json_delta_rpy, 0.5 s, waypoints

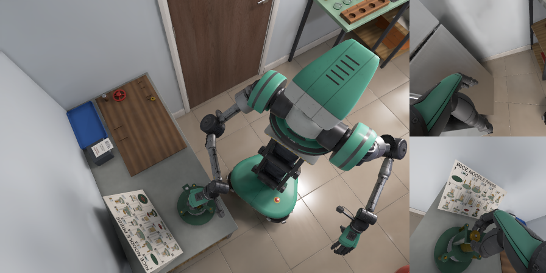R 547 -165 278, 0 0 -100, 80 -61 0, 20, tips 14 29 124, 24 64 125, 6 63 125, -10 41 57, -22 41 52. L 226 441 121, -1 -1 -100, -98 -18 2, 96, tips 15 12 123, 21 -101 126, 4 -106 126, -13 -107 122, -28 -104 102. Base. Camera 646 48 1609, -27 -29 -92, -64 77 -5

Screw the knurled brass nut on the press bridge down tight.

{"right": {"position": {"x": 0.6, "y": -0.6, "z": 1.6}, "rotation": {"roll": 0.0, "pitch": 0.4, "yaw": 34.0}, "grip": 0.29, "thumb": {"thumb_x": 0.5, "thumb_y": -4.9, "thumb_z": 0.3}, "index": {"index_x": -0.1, "index_y": 5.7, "index_z": 0.0}, "middle": {"middle_x": 0.0, "middle_y": 4.7, "middle_z": 0.1}, "ring": {"ring_x": -0.1, "ring_y": -0.5, "ring_z": 0.5}, "little": {"little_x": 0.0, "little_y": -1.1, "little_z": 1.1}}, "left": {"position": {"x": -0.1, "y": -0.4, "z": 0.2}, "thumb": {"thumb_x": -0.1, "thumb_y": 0.1, "thumb_z": 0.4}, "index": {"index_x": 0.2, "index_y": -3.8, "index_z": -1.0}, "middle": {"middle_x": 0.0, "middle_y": -0.2, "middle_z": 0.0}, "little": {"little_x": 0.1, "little_y": -0.3, "little_z": 0.1}}}
